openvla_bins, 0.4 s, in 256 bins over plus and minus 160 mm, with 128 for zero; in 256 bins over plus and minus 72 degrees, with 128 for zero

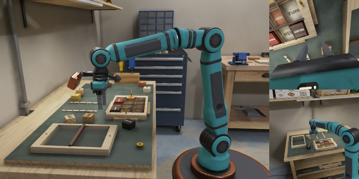R -151 72 1070, 2 96 30, -15 29 -94, 45. Base. Camera 466, -1 -96 -29

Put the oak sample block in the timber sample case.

94 139 111 128 133 130 135 128 128 128
